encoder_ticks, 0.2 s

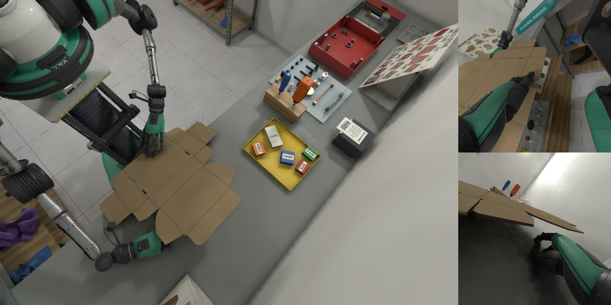R joints 32 20 -5 43 101 -63 -101, 587 -226 806, 36 48 -80, 47 64 60, 0, tips 32 78 95, 28 110 121, 5 41 64, -9 38 59, -22 38 54. L joints -10 44 -37 119 47 -39 -31, 269 60 769, 6 -14 -99, -41 90 -15, 28, tips 55 -104 74, 26 -141 101, 4 -153 101, -17 -145 97, -39 -120 89. Torso joints 325. Base. Camera 744 -159 1673, -15 35 -92, 85 52 6
2412,2281,1994,2534,3201,1334,896,0,32,78,95,28,110,121,5,41,64,-9,38,59,-22,38,54,1939,2545,1631,3407,2583,1599,1692,28,55,-104,74,26,-141,101,4,-153,101,-17,-145,97,-39,-120,89,325,0,0,2048

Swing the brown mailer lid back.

2411,2281,1994,2536,3201,1334,898,0,32,78,95,28,109,121,5,41,64,-9,38,59,-22,38,54,1929,2543,1649,3428,2578,1576,1699,28,55,-104,74,27,-143,98,4,-154,102,-18,-144,98,-40,-122,86,324,0,0,2048
